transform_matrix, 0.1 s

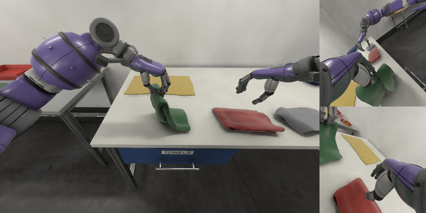R 550 -337 938, 13 6 -99, 90 41 14, 50, tips 15 14 124, 21 79 125, 4 80 125, -13 80 122. L 535 5 956, 0 -20 -98, 0 98 -20, 4, tips 14 -40 123, 22 -59 125, 3 -60 125, -13 -54 122. Base. Head 0 40. Camera 209 0 1170, 76 0 -65, 0 -100 0
right matrix: -0.419 0.899 0.128 0.550 0.908 0.414 0.063 -0.337 0.004 0.143 -0.990 0.938; gripper: 0.050; thumb: 0.015 0.014 0.124; index: 0.021 0.079 0.125; middle: 0.004 0.080 0.125; ring: -0.013 0.080 0.122
left matrix: -1.000 0.000 -0.003 0.535 0.001 0.979 -0.202 0.005 0.003 -0.202 -0.979 0.956; gripper: 0.004; thumb: 0.014 -0.040 0.123; index: 0.022 -0.059 0.125; middle: 0.003 -0.060 0.125; ring: -0.013 -0.054 0.122
base: 0.000 0.000 0.000
head: 0.001 0.701

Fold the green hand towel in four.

right matrix: -0.419 0.899 0.128 0.550 0.908 0.414 0.063 -0.337 0.003 0.143 -0.990 0.938; gripper: 0.051; index: 0.021 0.080 0.125; ring: -0.013 0.079 0.122
left matrix: -1.000 0.001 -0.003 0.535 0.002 0.976 -0.219 0.021 0.002 -0.219 -0.976 0.948; gripper: 0.000; thumb: 0.017 -0.057 0.115; index: 0.020 -0.047 0.121; middle: 0.004 -0.053 0.123
